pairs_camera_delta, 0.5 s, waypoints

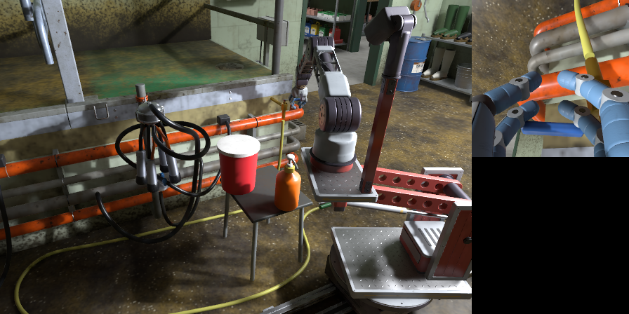R 372 -320 2091, 0 58 81, -99 10 -7, 15, tips 18 -16 147, 18 15 147, -18 16 147, -18 -21 148. Base. Camera 1462, 0 -87 -50

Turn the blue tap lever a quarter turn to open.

position x=+8 y=-19 z=+32 rotation rx=+0.1 ry=-9.2 rz=-13.1 grip=-1 thumb thumb_x=+0 thumb_y=+1 thumb_z=+0 index index_x=+0 index_y=-1 index_z=+0 middle middle_x=+0 middle_y=-1 middle_z=+0 ring ring_x=+0 ring_y=+5 ring_z=+0 | base forward=+0 left=+0 turn_left=+0.0
